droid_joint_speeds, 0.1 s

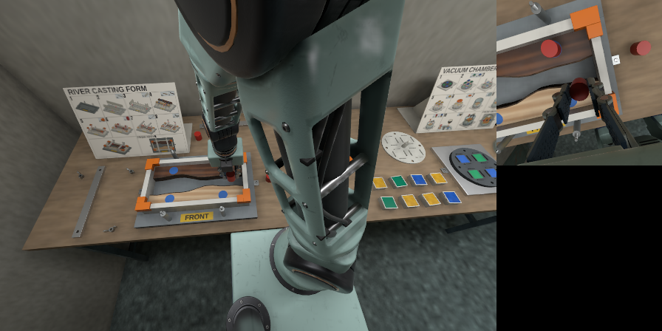R joints -62 17 -32 139 14 22 19, 323 164 970, 11 0 -99, 0 -100 0, 30. Torso joints 430. Base. Head -5 58. Camera -11 129 1552, 53 -5 -85, -9 -100 0

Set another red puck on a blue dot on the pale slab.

[-0.22, 0.21, 0.26, 0.09, 0.18, -0.27, 0.31, 1.00, 0.000, 0.000, 0.000, 0.00, 0.00, 0.00]
